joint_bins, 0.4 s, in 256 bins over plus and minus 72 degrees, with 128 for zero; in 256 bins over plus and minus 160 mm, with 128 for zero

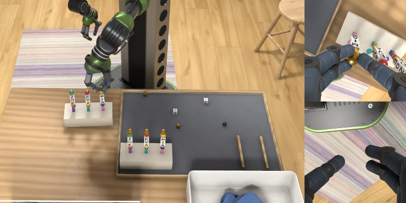R joints -20 -12 36 14 -63 10, 73 -199 641, 0 -1 -100, 100 0 0, 27, tips 0 -23 145, 12 22 147, -12 22 147. L joints 22 11 86 30 -71 128, 565 359 987, -1 0 -100, 89 -45 -1, 5, tips 0 12 145, 12 -9 147, -12 -11 147. Torso joints 819. Base. Camera 1330 1181 2102, -54 -42 -73, -63 78 2

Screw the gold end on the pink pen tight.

128 128 128 128 128 128 55 128 128 128 128 128 128 128 128 128 130 142 108 138 84 62 0 128 127 128 128 129 127 128 129 128 128 128 128 128
